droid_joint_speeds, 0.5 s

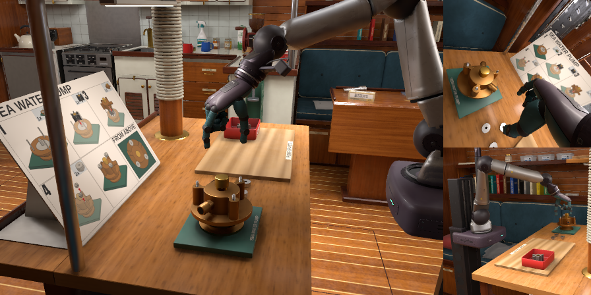R joints 27 24 57 94 -16 37 -7, 546 209 150, 0 0 -100, 78 62 0, 50, tips 16 2 125, 15 90 125, 6 43 75, -10 40 66, -22 39 60. Torso joints 580. Base. Camera 342 964 432, 25 -90 -36, -96 -27 1

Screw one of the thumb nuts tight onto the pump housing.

[0.26, 0.38, 0.24, -0.05, 0.01, 0.12, -0.72, 0.59, -0.001, 0.014, 0.000, 0.000, -0.013, 0.000, 0.000, 0.000, 0.000, 0.000, 0.000, 0.002, 0.000, 0.000, 0.000, 0.000, 0.000, 0.000, 0.000]
